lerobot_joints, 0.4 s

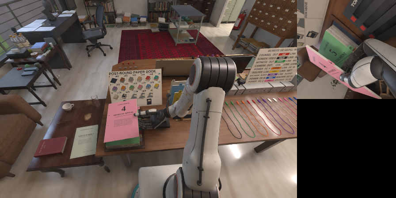R joints 11 34 126 51 77 -6, 498 193 126, 1 99 13, 10 13 -99, 1, tips 21 54 177, 29 76 178, 5 75 176, -17 72 172, -39 75 155. Torso joints 504. Base. Camera 21 150 802, 68 -5 -73, -8 -100 0
{"j1.pos": 11.1, "j2.pos": 33.8, "j3.pos": 125.9, "j4.pos": 51.3, "j5.pos": 76.6, "j6.pos": -5.7, "grip.pos": 0, "thumb_x.pos": 21.2, "thumb_y.pos": 53.5, "thumb_z.pos": 176.9, "index_x.pos": 29.2, "index_y.pos": 76.2, "index_z.pos": 178.1, "middle_x.pos": 5.3, "middle_y.pos": 74.7, "middle_z.pos": 176.5, "ring_x.pos": -17.4, "ring_y.pos": 72.0, "ring_z.pos": 171.9, "little_x.pos": -39.1, "little_y.pos": 74.6, "little_z.pos": 154.9, "t1.pos": 503.9, "forward.pos": 0.0, "left.pos": 0.0, "turn_left.pos": 0.0}

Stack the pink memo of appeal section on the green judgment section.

{"j1.pos": 10.9, "j2.pos": 33.8, "j3.pos": 126.2, "j4.pos": 51.9, "j5.pos": 75.9, "j6.pos": -5.3, "grip.pos": 0, "thumb_x.pos": 22.6, "thumb_y.pos": 83.1, "thumb_z.pos": 165.4, "index_x.pos": 28.4, "index_y.pos": 60.0, "index_z.pos": 172.1, "middle_x.pos": 5.7, "middle_y.pos": 70.8, "middle_z.pos": 175.2, "ring_x.pos": -16.9, "ring_y.pos": 69.2, "ring_z.pos": 170.8, "little_x.pos": -39.1, "little_y.pos": 75.3, "little_z.pos": 154.9, "t1.pos": 503.9, "forward.pos": 0.0, "left.pos": 0.0, "turn_left.pos": 0.0}
